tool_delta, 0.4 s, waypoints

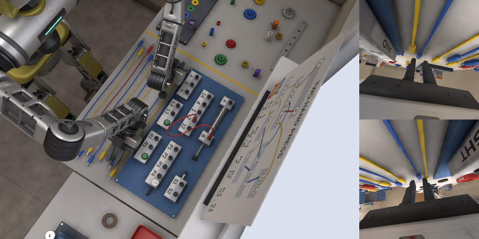R -139 1135 239, -39 64 -66, 86 0 -51, 19. L 88 1132 617, 38 64 67, -87 0 50, 19. Base. Camera 1163, 8 94 33, 100 -8 0

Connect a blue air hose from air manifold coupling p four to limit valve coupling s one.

R510499508500500500500 L506501505500500500500 B500500500
